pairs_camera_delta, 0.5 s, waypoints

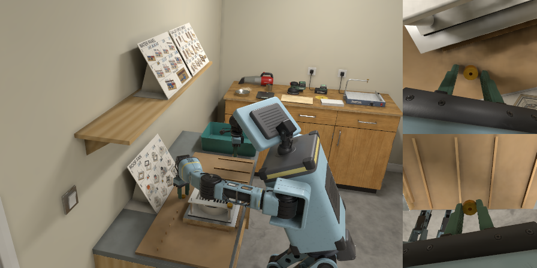R 200 118 2050, -2 91 41, 4 -41 91, 25. L -99 336 1909, -2 91 41, -69 28 -67, 43. Base. Camera 1141, 2 -91 -42

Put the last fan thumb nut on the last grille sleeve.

R: position x=+0 y=+0 z=+0 grip=-25 | L: position x=+0 y=+6 z=+3 rotation rx=+0.1 ry=-0.2 rz=-0.3 grip=-40 | base forward=+0 left=+0 turn_left=+0.0
